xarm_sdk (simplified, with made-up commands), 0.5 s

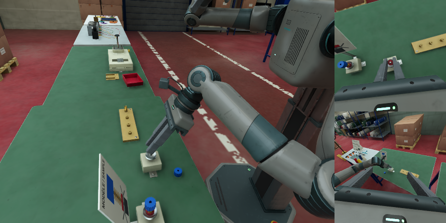R 467 -24 466, 47 71 -53, 66 -68 -33, 128. L 650 317 84, 52 7 -85, 14 -99 0, 19. Camera 632 749 496, -5 -84 -54, -100 1 6
right.set_servo_cartesian([467.1, -23.8, 466.3, -148.2, -51.7, 18.2])
right.set_gripper_position(850)
left.set_servo_cartesian([650.2, 316.8, 84.1, -179.9, -31.7, 7.8])
left.set_gripper_position(127)

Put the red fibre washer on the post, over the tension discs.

right.set_servo_cartesian([467.2, -23.8, 466.3, -148.2, -51.7, 18.2])
left.set_servo_cartesian([650.4, 316.8, 70.3, -180.0, -31.7, 7.7])
left.set_gripper_position(93)
